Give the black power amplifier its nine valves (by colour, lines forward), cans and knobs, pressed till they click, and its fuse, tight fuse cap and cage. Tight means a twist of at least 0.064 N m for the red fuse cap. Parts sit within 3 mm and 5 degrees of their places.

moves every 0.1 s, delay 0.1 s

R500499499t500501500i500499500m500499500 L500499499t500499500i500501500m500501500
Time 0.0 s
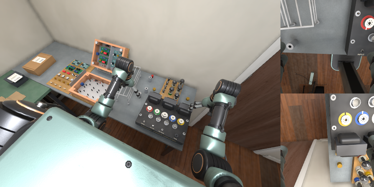C556 R589657322500600500410500543126t500425646i512574647m488574647e557619251 L478657359500600500590500457126t500575645i512426647m488426647e444625291

R503500497500505500500t500509500i500491500m500491500 L502496498502502499500t500491500i500509500m500509500
R508502496500513500500t500512500i500488500m500488500 L506491497504505497500t500488500i500512500m500512500
R514504493500524500500t500511499i500489499m500489499 L511483495507508494500t500489500i500511500m500511500
R520506491501534500500t500508499i500490499m500490499 L515475493510510492500t500492500i500511500m500511500
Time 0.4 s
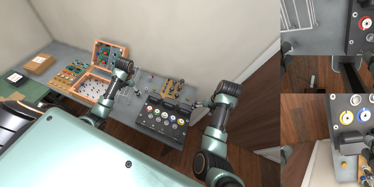C556 R591658321500600500416500554111t500435646i512563647m488563647e559619251 L480655358503600504588499453112t500565646i512436647m488436647e444625290

R522507489501538500500t500506500i500489500m500489500 L516467491515511490500t500494500i500511500m500511500
R521507489500537500500t500506500i500488500m500488500 L517460489519511488500t500494500i500511500m500511500
R517505491500531500500t500506500i500488500m500488500 L515459487523509486500t500494500i500511500m500511500
R513503494500523500500t500507500i500488500m500488500 L512463488527507483500t500493500i500511500m500511500
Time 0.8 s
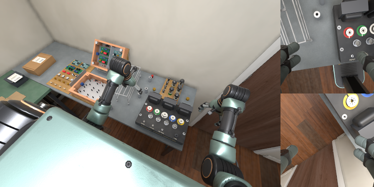C556 R599661318500600500453500588089t500444646i512550647m488550647e565620247 L487641356520595524580499440090t500557646i512449647m488449647e441627284

R507502496500514500500t500508500i500488500m500488500 L509471489528505482500t500492500i500511500m500511500
Rt500509500i500489500m500489500 L506478491526504483500t500492500i500504500m500504500
Rt500509500i500495500m500495500 L505483492524503484500t500491500i500504500m500504500
Rt500509500i500496500m500496500 L504486494521502486500t500491500i500503500m500503500
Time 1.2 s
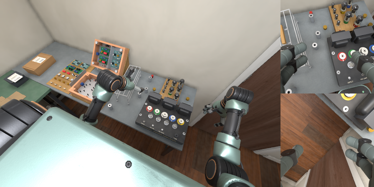C556 R602662317500600500469500595066t500453646i512536647m488536647e569620246 L491629353543572555576505435071t500548646i512459647m488459647e427628268

Rt500509500i500498500m500498500 L504488494520501487500t500499499i500505499m500505499
Rt500504500i500495500m500495500 L504490494518501488500t500483497i500517497m500517497
Rt500518496i500485497m500485497 L503492495515501490500t500495499i500504499m500504499
Rt500505499i500497499m500497499 L501493497511500493500t500499501i500496501m500496501
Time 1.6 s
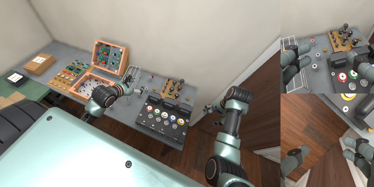C556 R602662317500600500469500595053t500462646i512532647m488532647e569620247 L493624351554547570576509435049t500536645i512470645m488470645e416625252

Rt500500501i500504501m500504501 L500496498507500495500t500505501
Rt500494502
Ri500505501m500505501 L500499499
hold
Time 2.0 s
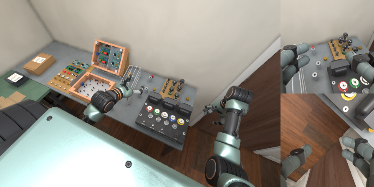C556 R602662317500600500469500595050t500466646i512532647m488532647e569620247 L493623350557538573576510436059t500539646i512463647m488463647e414623247

hold
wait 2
R500498498 L500498497
R500498498
hold
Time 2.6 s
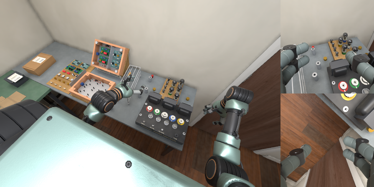C556 R602662317500600500469500595052t500465646i512534647m488534647e569620246 L493623350557538573576510436059t500539646i512463647m488463647e414623246

hold
hold
L499499499 B503501502
B511505508
B523511517
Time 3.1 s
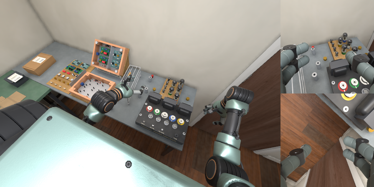C556 R602662317500600500469500595052t500465646i512534647m488534647e569620247 L493622350557538573576510436059t500539646i512463647m488463647e414623246

B535518525
B546523532
B553526537
B557528541
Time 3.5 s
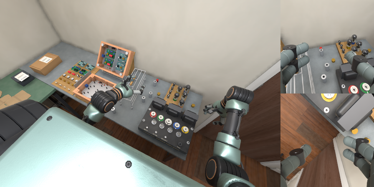C556 R602662318500600501469499595052t500465646i512534647m488534647e569620249 L493622351557537573576510436059t500539646i512463647m488463647e414623249

B559530543
B560531544
B557530542
R498498497 B554527539
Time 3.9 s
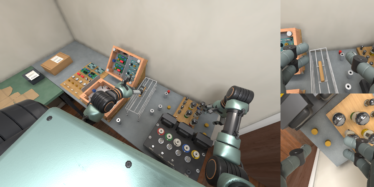C556 R602662317500600500469500595052t500465646i512534647m488534647e568620246 L493622350557538573576510436059t500539646i512463647m488463647e413623246

B546523534
B538518527
B527514520
B516507511
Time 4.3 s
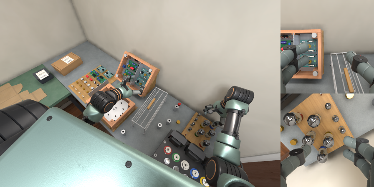C557 R602662315500600499469501595052t500465646i512534647m488534647e569620244 L493623349557538573576510436059t500539646i512463647m488463647e414622244

hold
hold
hold
hold
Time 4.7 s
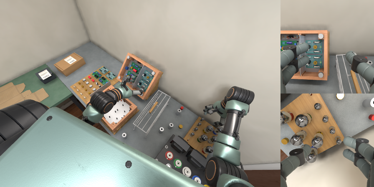C557 R602662316500600500469500595052t500465646i512534647m488534647e569621245 L493622349557538573576510436059t500539646i512463647m488463647e414622245

hold
hold
hold
hold
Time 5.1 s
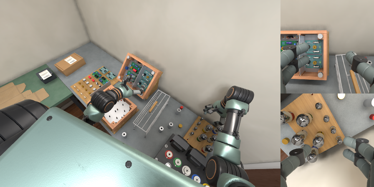C556 R602662317500600500469500595052t500465646i512534647m488534647e569620246 L493623350557538573576510436059t500539646i512463647m488463647e414623246

hold
hold
R503504497500506500500
R507511497500513500500
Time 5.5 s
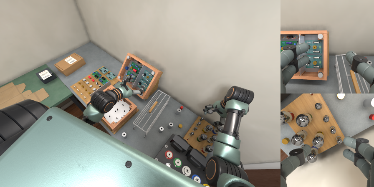C556 R602662317500600500469500595052t500465646i512534647m488534647e569620247 L493622350557538573576510436059t500539646i512463647m488463647e414623246

R512519495500521500500
R516524493500528500500
R519529490500533500500
R519531490501535500500
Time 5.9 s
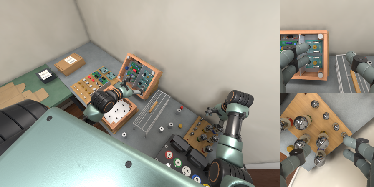C556 R607669315500600500496500600052t500465646i512534647m488534647e572621244 L493622350557538573576510436059t500539646i512463647m488463647e414623246

R517528491501531500500
R513523493501524500500
R509517495500516499500
R504513497500510500500
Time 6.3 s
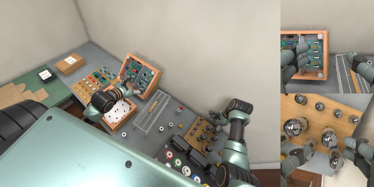C556 R614681312500600500539500592052t500465646i512534647m488534647e577621241 L493622350557538573576510436059t500539646i512463647m488463647e414623246

R502507498500505500500
hold
R500499499
hold
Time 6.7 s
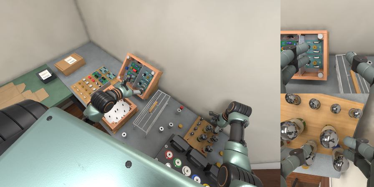C556 R615685311500600500548500588052t500465646i512534647m488534647e577620241 L493622350557538573576510436059t500539646i512463647m488463647e414623246

hold
hold
R499499500
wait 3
R499504500
R499510500
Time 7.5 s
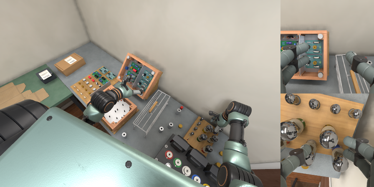C556 R615685311500600500548500588052t500465646i512534647m488534647e577620241 L493622350557538573576510436059t500539646i512463647m488463647e414623246

R499517500
R500520500
R500519499
R500515499t500505500i500495500m500495500
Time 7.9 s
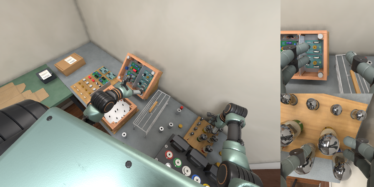C556 R615691312500600500548501588052t500465646i512534647m488534647e577620243 L493622350557538573576510436059t500539646i512463647m488463647e414623246

R499511499
R499506499t500505500i500495500m500495500
R500502499t500506500i500494500m500494500
Rt500506500i500494500m500494500
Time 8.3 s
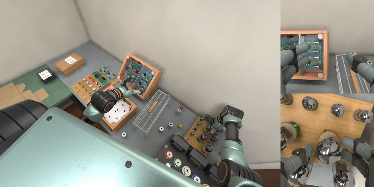C556 R615697312500600500548500588043t500469646i512530647m488530647e577619244 L493622350557538573576510436059t500539646i512463647m488463647e414623246

Rt500506500i500494500m500494500
Rt500501500i500494500m500499500
Rt500516494i500488496m500488496
Rt500532486i500477491m500476491
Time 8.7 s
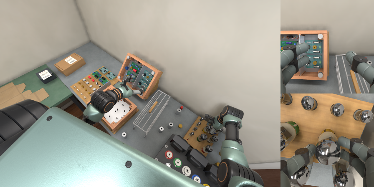C556 R615697312500600500548500588035t500473646i512524647m488525647e578619244 L493622350557538573576510436059t500539646i512463647m488463647e414623246

Rt500542476i500468485m500467485
Rt500540477
Rt500540477i500467485m500467485
Rm500466485
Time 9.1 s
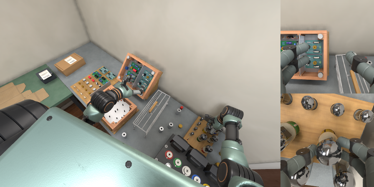C556 R615697312500600500548500588030t500477645i512524647m488524646e578619244 L493622350557538573576510436059t500539646i512463647m488463647e414623246

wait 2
R499489499
R499478499
R498467497501499500500
R496460494501497500500
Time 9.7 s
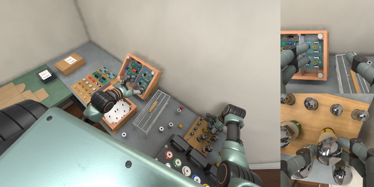C556 R615691311500600500548500588030t500477645i512524647m488524646e577620243 L493622350557538573576510436059t500539646i512463647m488463647e414623246

R493455487502494500500
R490453479503491500500
R488457468503487500500
R486462461502485500500
